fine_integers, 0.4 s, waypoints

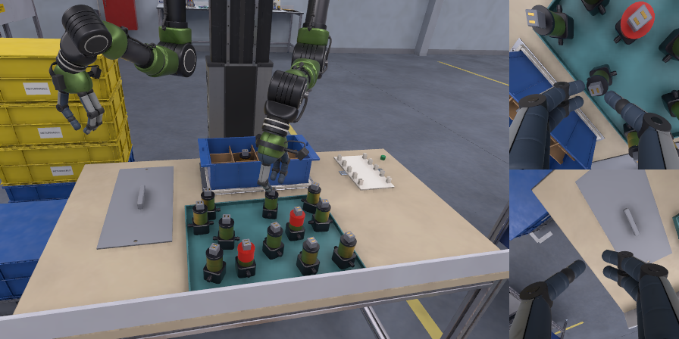R 343 -461 222, 0 0 -100, 45 89 0, 21, tips 0 -20 146, 12 18 146, -12 18 146. L 490 -1 114, -15 13 -98, 73 -66 -20, 25, tips 0 22 145, 12 -20 147, -12 -21 147. Base. Camera 1145 -202 561, -83 19 -52, 19 98 5
34296,-46080,22165,-7193,-30531,-31,2125,0,-1987,14563,1151,1847,14631,-1152,1848,14631,48960,-130,11407,-27018,-11979,1314,2540,0,2202,14528,1151,-2035,14666,-1152,-2061,14651,0,0,0

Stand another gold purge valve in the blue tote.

34292,-46074,22166,-7195,-30536,-16,2165,0,-2047,14490,1152,1841,14684,-1152,1841,14684,48968,-128,9082,-27071,-11869,1289,2542,0,2211,14560,1151,-2024,14671,-1152,-2055,14585,2,-24,-2
